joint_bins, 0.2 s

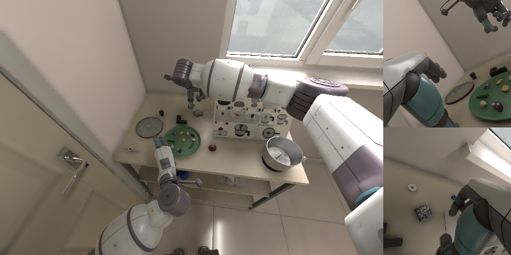R joints 86 27 -84 93 45 -102 99, 738 -78 974, -14 -4 -99, 77 -63 -8, 25, tips 24 26 133, 25 90 135, 8 54 93. L joints 10 27 -51 132 -60 -84 70, 475 97 919, 60 22 -77, -72 -26 -64, 119, tips 21 14 152, 30 -130 154, 6 -130 154. Torso joints 540. Base. Camera 141 -6 1512, 63 -5 -78, -7 -100 0

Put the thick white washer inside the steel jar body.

129 110 129 90 123 134 133 54 128 128 128 128 128 128 128 128 128 128 128 128 128 128 128 128 255 128 128 128 128 128 128 128 128 128 128 128 128 128
